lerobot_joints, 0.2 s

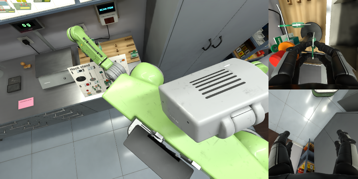R joints 2 8 73 25 130 135 38, 579 -210 142, 0 0 -100, 0 100 0, 126, tips 18 -74 147, 18 74 147, -18 74 147, -18 -74 147. L joints 87 15 71 32 61 -139 17, 140 738 229, 14 16 -98, -66 -72 -21, 2, tips 19 8 147, 18 -9 147, -18 -9 147, -18 9 147. Torso joints 825. Base. Camera -86 114 1032, 23 21 -95, 62 -78 -2
{"right_j1.pos": 1.7, "right_j2.pos": 7.8, "right_j3.pos": 73.4, "right_j4.pos": 25.0, "right_j5.pos": 129.8, "right_j6.pos": 134.8, "right_j7.pos": 38.1, "right_grip.pos": 100, "right_thumb_x.pos": 18.4, "right_thumb_y.pos": -73.8, "right_thumb_z.pos": 146.7, "right_index_x.pos": 18.4, "right_index_y.pos": 73.6, "right_index_z.pos": 146.7, "right_middle_x.pos": -18.4, "right_middle_y.pos": 73.6, "right_middle_z.pos": 146.7, "right_ring_x.pos": -18.4, "right_ring_y.pos": -73.6, "right_ring_z.pos": 146.7, "left_j1.pos": 87.4, "left_j2.pos": 14.9, "left_j3.pos": 71.5, "left_j4.pos": 31.7, "left_j5.pos": 61.2, "left_j6.pos": -138.8, "left_j7.pos": 16.5, "left_grip.pos": 1, "left_thumb_x.pos": 18.5, "left_thumb_y.pos": 8.3, "left_thumb_z.pos": 146.5, "left_index_x.pos": 18.4, "left_index_y.pos": -9.4, "left_index_z.pos": 146.6, "left_middle_x.pos": -18.4, "left_middle_y.pos": -8.7, "left_middle_z.pos": 147.3, "left_ring_x.pos": -18.4, "left_ring_y.pos": 9.0, "left_ring_z.pos": 147.1, "t1.pos": 825.1, "forward.pos": 0.0, "left.pos": 0.0, "turn_left.pos": 0.0}

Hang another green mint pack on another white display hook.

{"right_j1.pos": 1.7, "right_j2.pos": 7.8, "right_j3.pos": 73.3, "right_j4.pos": 25.0, "right_j5.pos": 129.8, "right_j6.pos": 134.8, "right_j7.pos": 38.1, "right_grip.pos": 100, "right_thumb_x.pos": 18.4, "right_thumb_y.pos": -73.8, "right_thumb_z.pos": 146.7, "right_index_x.pos": 18.4, "right_index_y.pos": 73.6, "right_index_z.pos": 146.7, "right_middle_x.pos": -18.4, "right_middle_y.pos": 73.6, "right_middle_z.pos": 146.7, "right_ring_x.pos": -18.4, "right_ring_y.pos": -73.6, "right_ring_z.pos": 146.7, "left_j1.pos": 87.4, "left_j2.pos": 14.7, "left_j3.pos": 71.6, "left_j4.pos": 31.8, "left_j5.pos": 61.2, "left_j6.pos": -138.8, "left_j7.pos": 16.6, "left_grip.pos": 8, "left_thumb_x.pos": 18.5, "left_thumb_y.pos": 15.3, "left_thumb_z.pos": 145.5, "left_index_x.pos": 18.4, "left_index_y.pos": -15.4, "left_index_z.pos": 145.6, "left_middle_x.pos": -18.4, "left_middle_y.pos": -15.7, "left_middle_z.pos": 146.2, "left_ring_x.pos": -18.4, "left_ring_y.pos": 16.0, "left_ring_z.pos": 146.1, "t1.pos": 825.2, "forward.pos": -0.2, "left.pos": 0.0, "turn_left.pos": 0.0}
